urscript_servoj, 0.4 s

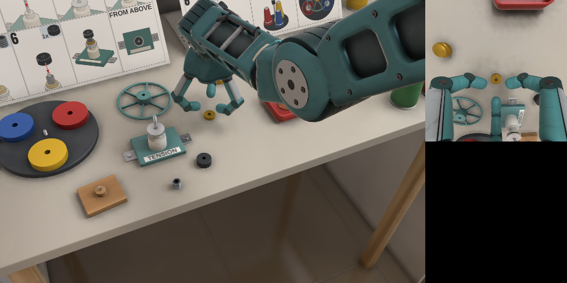R joints -9 32 46 -32 -49 -127, 597 36 30, 0 0 -100, -87 49 0, 36, tips 0 -26 136, 23 13 136, -23 13 136. Torso joints 836. Camera -4 287 648, 61 -27 -74, -38 -92 1
servoj([-0.1535, 0.5642, 0.7966, -0.5515, -0.8597, -2.2189])
rq_move(192)
set_thumb([0.000, -0.026, 0.136])
set_index([0.023, 0.013, 0.136])
set_middle([-0.023, 0.013, 0.136])
set_torso([0.836])

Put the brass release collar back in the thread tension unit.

servoj([-0.1523, 0.5699, 0.7589, -0.5650, -0.8268, -2.1992])
